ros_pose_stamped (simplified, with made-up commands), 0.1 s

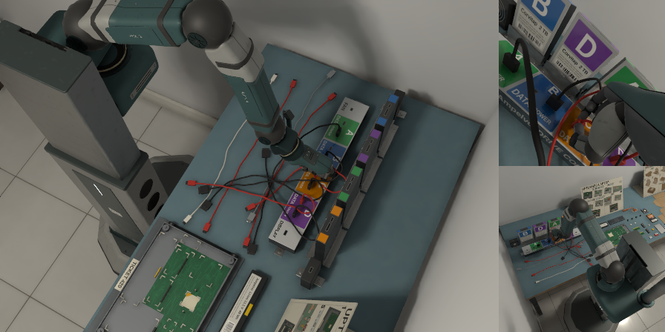R 134 -549 42, 3 -4 -100, 7 -100 4, 0, tips 18 34 107, 19 52 109, 6 45 63. Base. Camera -483 -794 1431, 36 27 -89, 48 -87 -7
pose: {position: {x: 0.1343, y: -0.5488, z: 0.0415}, orientation: {x: 0.999, y: 0.033, z: 0.016, w: 0.018}}
gripper: {position: 0.0000}
thumb: {thumb_x: 0.0180, thumb_y: 0.0344, thumb_z: 0.1073}
index: {index_x: 0.0191, index_y: 0.0523, index_z: 0.1093}
middle: {middle_x: 0.0063, middle_y: 0.0451, middle_z: 0.0629}
base: {forward: 0.0000, left: 0.0000, turn_left: 0.000}

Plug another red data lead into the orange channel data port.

pose: {position: {x: 0.1344, y: -0.5489, z: 0.0414}, orientation: {x: 0.999, y: 0.033, z: 0.016, w: 0.019}}
thumb: {thumb_x: 0.0181, thumb_y: 0.0354, thumb_z: 0.1063}
index: {index_x: 0.0191, index_y: 0.0573, index_z: 0.1063}
middle: {middle_x: 0.0063, middle_y: 0.0421, middle_z: 0.0699}
base: {forward: 0.0002, left: 0.0000, turn_left: 0.000}
